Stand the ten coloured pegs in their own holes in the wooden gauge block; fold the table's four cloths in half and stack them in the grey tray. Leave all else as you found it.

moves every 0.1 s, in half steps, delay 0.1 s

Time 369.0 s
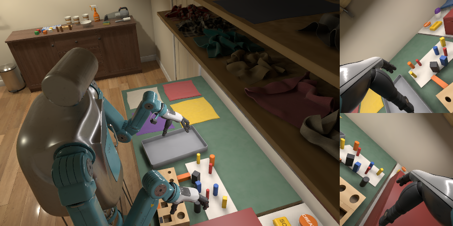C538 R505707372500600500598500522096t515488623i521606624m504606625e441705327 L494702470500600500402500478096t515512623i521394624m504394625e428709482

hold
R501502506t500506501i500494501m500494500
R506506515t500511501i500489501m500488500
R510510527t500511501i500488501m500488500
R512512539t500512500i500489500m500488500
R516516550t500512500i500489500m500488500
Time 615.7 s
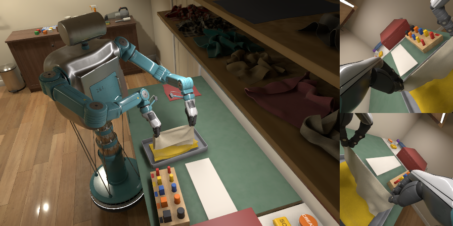C538 R468719487500600500554500416000t516536625i522549625m507548626e411656452 L515719506500600500464500593000t515464625i521452625m508451627e473687591

R505458488 L505456488
R504462491e500472491 L503460489
R502468492 L502468492
R503476494 L503476494
R502482495 L503482496
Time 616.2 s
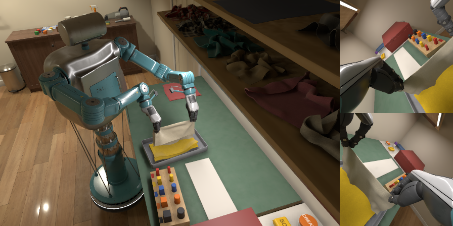C538 R469710485500600500554500416000t516536625i522549625m507548626e410650450 L516709504500600500464500593000t515464625i521452625m508451627e476682587

R501490497 L502492499
hold
hold
hold
L500500500
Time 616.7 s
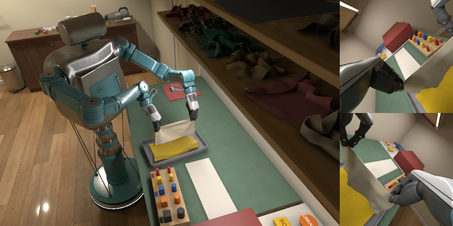C538 R469708484500600500554500416000t516536625i522549625m507548626e410649449 L516708503500600500464500593000t515464625i521452625m508451627e476681586

hold
hold
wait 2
R501502497 L501502497
R503506494 L502506495
R503510489 L504508491
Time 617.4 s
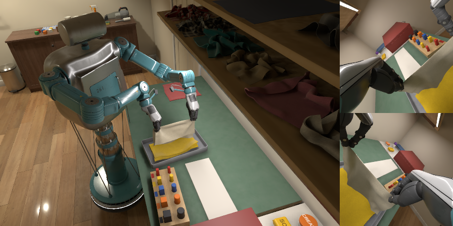C538 R470708484500600500554500416000t516536625i522549625m507548626e410649449 L516708503500600500464500593000t515464625i521452625m508451627e476681586

R504512486 L505512488
R507516483 L506516485
R508518482 L506518485
R507520480 L508518485
R507520480 L507520483
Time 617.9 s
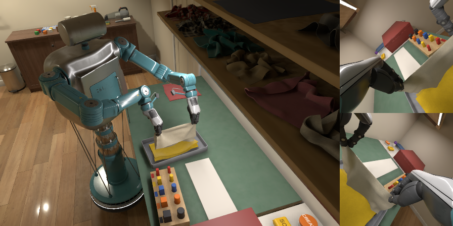C538 R471712480500600500554500416000t516536625i522549625m507548626e409651448 L518712500500600500464500593000t515464625i521452625m508451627e476681583

R509520479 L507520483
R509518479 L507520483
R507520480 L507520483
R505522484 L506520485
R504524491 L504522491
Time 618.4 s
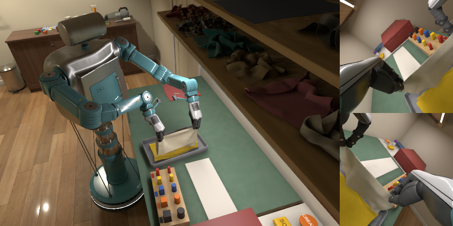C538 R473717475500600500554500416000t516536625i522549625m507548626e407653447 L520717495500600500464500593000t515464626i521452625m508451627e475681578

R501526497 L502524499
R500526504 L500524504
R498522508e503506505 L498520508
R492514515 L494514515
R490506524 L491506521
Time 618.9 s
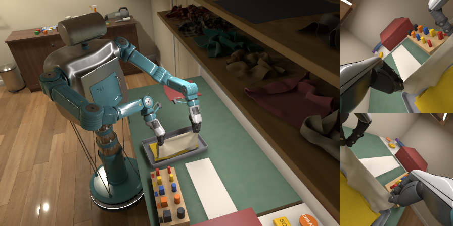C538 R473724475500600500554500416000t516536625i522549625m507548626e407656448 L519723496500600500464500593000t515464625i521452625m508451627e473682577

R489504526 L490502524
R489504526 L490502524
R490504524 L493504520
R492506515 L495506512
R501508497 L501508497
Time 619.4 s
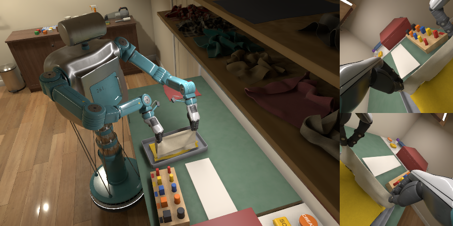C538 R471725481500600500554500416000t516536625i522549625m507548626e409658450 L517724501500600500464500593000t515464625i521452625m508451627e473686584

R507510483 L505508484
R508508477 L508506477
R507506480 L508506482
R506504485 L506504485
R504504491 L504504491
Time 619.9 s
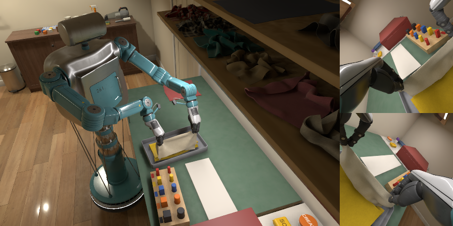C538 R472727477500600500554500416000t516536625i522549625m507548626e408659450 L519726497500600500464500593000t515464625i521452625m508451627e473685580

R502502495
L502502499
hold
hold
hold
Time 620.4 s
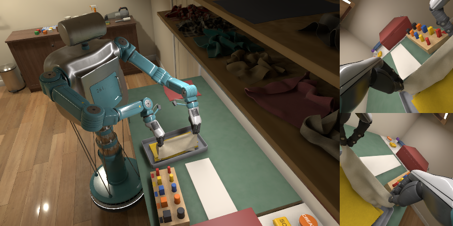C538 R473727476500600500554500416000t516536625i522549625m507548626e408659449 L519726497500600500464500593000t515464625i521452625m508451627e473684579

hold
hold
hold
hold
hold
R500502504 L499502503
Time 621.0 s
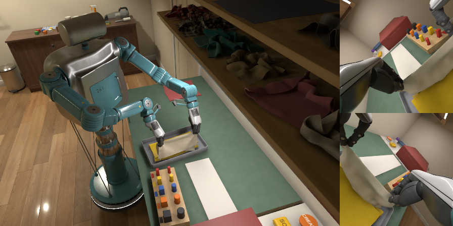C538 R473727476500600500554500416000t516536625i522549625m507548626e408659449 L519726496500600500464500593000t515464625i521452625m508451627e473684579

R498504508 L497504506500502500500
R495508512 L495508512
R492510515 L493512517
R491514521 L491514521
R488516525e507506512 L492516523
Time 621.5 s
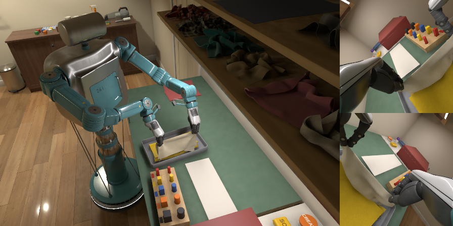C538 R472729479500600500554500416000t516536625i522549625m507548626e408660450 L518728499500600500465500594000t515464625i521452625m508451627e472686581

R489518526 L491518525
R491518525 L491518525
R490522524 L490520524
R490520524 L490520524
R490520524 L490520524
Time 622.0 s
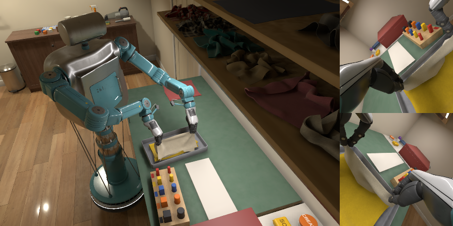C538 R469734486500600500554500416000t516536625i522549625m507548626e410663454 L515733506500600500465500594000t515464625i521452625m508451627e470690588

R490520524 L490522524
R491520521 L490522524
R491520521 L490522524501500502500e496506527
R491520521 L492520523
R491522521 L492522523
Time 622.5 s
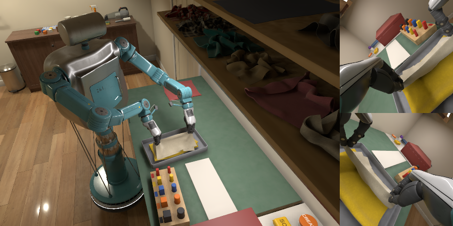C538 R466739492500600500554500416000t516536625i522549625m507548626e411667458 L513738512500600500465500594000t515464625i521452625m508451627e468693595

R492520518 L492520518
R494516515 L494516515
R497512511 L495512512
R498508508 L498508508
L498504505
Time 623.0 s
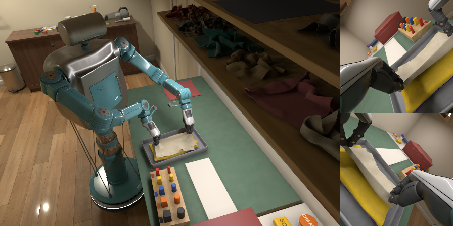C538 R465743496500600500554500416000t516536625i522549625m507548626e411671461 L511743516500600500465500594000t515464625i521452625m508451627e467695600

hold
L500500500
R500500500
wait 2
R497500499 L497500499
R495502498 L495502498
R492502498 L492502498
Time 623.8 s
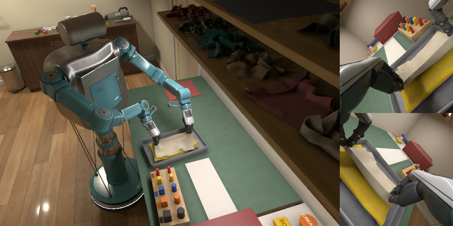C538 R464744496500600500554500416000t516536625i522549625m507548626e411671461 L511743516500600500465500594000t515464625i521452625m508451627e467695600

R489502497 L489502497
R486502496e497496490 L486502496
R484502495e496496489 L485502497499500498500
R484502495e494498489 L485502497
R486502496 L487502498
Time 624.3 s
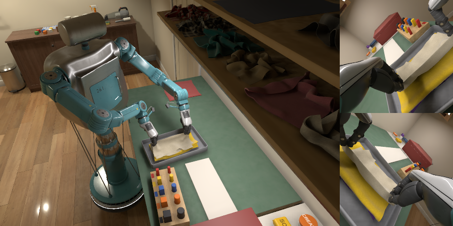C538 R461744495500600500554500416000t516536625i522549625m507548626e410671459 L507744515500600500465500594000t515464625i521452625m508451627e465696601

R490502499 L492502498
R495502498 L495502498
hold
R499500498 L497500499
hold
